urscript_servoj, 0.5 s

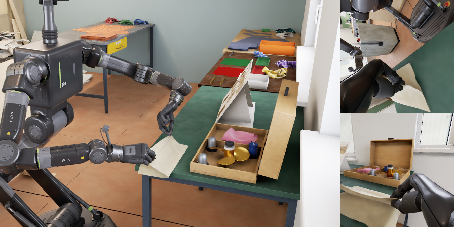R joints 15 47 -31 106 51 -15 34, 510 -164 858, 34 68 -65, 89 0 46, 0, tips 15 37 126, 25 47 125, 8 48 126, -10 43 56, -22 42 51. L joints 65 32 -65 74 106 -79 -140, 518 83 859, 40 -51 -76, 90 40 20, 0, tips 15 -43 125, 26 -49 125, 8 -50 126, -10 -43 56, -22 -42 51. Torso joints 282. Base. Camera 930 -1431 1556, -24 90 -36, 96 27 2
servoj([0.2703, 0.8194, -0.5402, 1.8456, 0.8887, -0.2565, 0.5864]) # right
rq_move(255) # right
set_thumb([0.015, 0.037, 0.126]) # right
set_index([0.025, 0.047, 0.125]) # right
set_middle([0.008, 0.048, 0.126]) # right
set_ring([-0.010, 0.043, 0.056]) # right
set_little([-0.022, 0.042, 0.051]) # right
servoj([1.1356, 0.5529, -1.1331, 1.2939, 1.8584, -1.3870, -2.4366]) # left
rq_move(255) # left
set_thumb([0.015, -0.043, 0.125]) # left
set_index([0.026, -0.049, 0.125]) # left
set_middle([0.008, -0.050, 0.126]) # left
set_ring([-0.010, -0.043, 0.056]) # left
set_little([-0.022, -0.042, 0.051]) # left
set_torso([0.282])
set_base([0.000, 0.000, 0.0000])

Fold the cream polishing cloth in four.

servoj([0.2209, 0.8172, -0.5289, 1.8555, 0.8630, -0.2149, 0.5749]) # right
set_thumb([0.017, 0.059, 0.118]) # right
set_index([0.021, 0.039, 0.122]) # right
set_middle([0.005, 0.039, 0.121]) # right
set_ring([-0.011, 0.043, 0.056]) # right
set_little([-0.021, 0.042, 0.051]) # right
servoj([1.1097, 0.5700, -1.1351, 1.3285, 1.8505, -1.3707, -2.4357]) # left
set_thumb([0.017, -0.063, 0.117]) # left
set_index([0.021, -0.039, 0.121]) # left
set_middle([0.005, -0.040, 0.120]) # left
set_little([-0.021, -0.041, 0.051]) # left
